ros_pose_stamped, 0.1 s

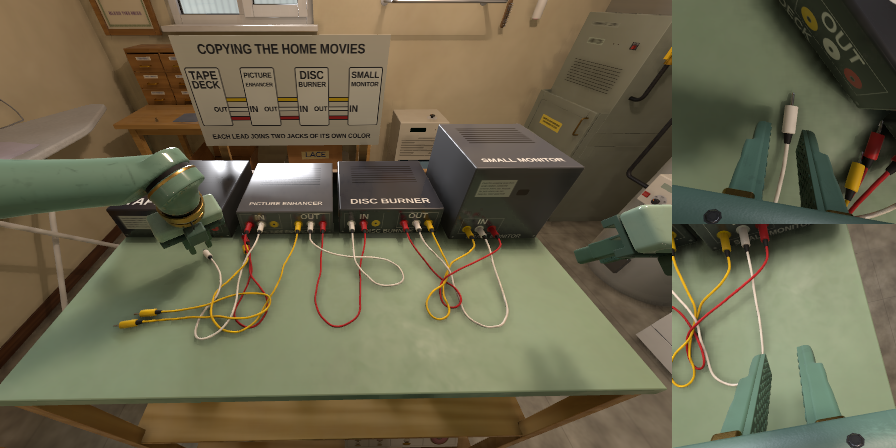R 427 -378 174, 45 -1 -89, 0 -100 1, 22. L 560 291 58, 26 22 -94, 63 -77 -1, 22. Base. Head 0 41. Camera 179 0 452, 75 0 -66, 0 -100 0
right_pose: {position: {x: 0.4266, y: -0.3778, z: 0.1738}, orientation: {x: 0.973, y: 0.002, z: 0.229, w: 0.006}}
right_gripper: {position: 0.0223}
left_pose: {position: {x: 0.5595, y: 0.2908, z: 0.0577}, orientation: {x: -0.928, y: -0.331, z: -0.162, w: 0.061}}
left_gripper: {position: 0.0219}
base: {forward: 0.0000, left: 0.0000, turn_left: 0.000}
head: {pan: 0.000, tilt: 0.722}

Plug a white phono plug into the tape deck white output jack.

right_pose: {position: {x: 0.4267, y: -0.3779, z: 0.1736}, orientation: {x: 0.973, y: 0.002, z: 0.229, w: 0.006}}
left_pose: {position: {x: 0.5704, y: 0.2927, z: 0.0373}, orientation: {x: -0.916, y: -0.368, z: -0.148, w: 0.062}}
